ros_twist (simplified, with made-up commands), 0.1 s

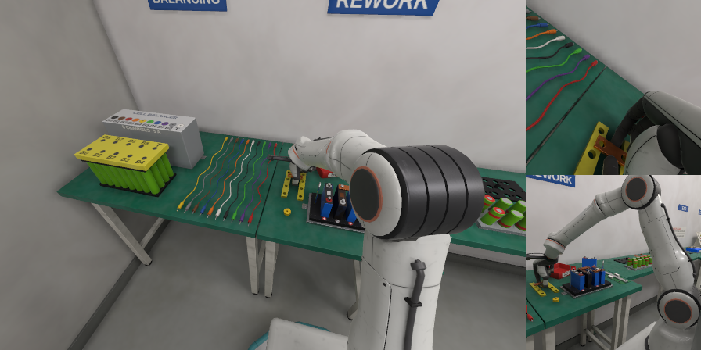R 709 179 1, 7 0 -100, 100 -4 7, 7, tips 25 45 154, 25 84 157, 9 63 92, -14 60 82, -31 58 74. Base. Camera 23 176 626, 72 16 -67, 22 -98 0

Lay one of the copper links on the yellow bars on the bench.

twist: {linear: {x: 0.000, y: 0.000, z: 0.000}, angular: {x: 0.00, y: 0.00, z: 0.00}}
gripper: {position: 0.000}
thumb: {thumb_x: -0.008, thumb_y: -0.015, thumb_z: 0.001}
index: {index_x: 0.000, index_y: 0.000, index_z: 0.000}
middle: {middle_x: 0.000, middle_y: 0.000, middle_z: 0.000}
ring: {ring_x: 0.000, ring_y: 0.000, ring_z: 0.000}
little: {little_x: 0.000, little_y: 0.000, little_z: 0.000}
cmd_vel: {linear: {x: 0.000, y: 0.000}, angular: {z: 0.00}}
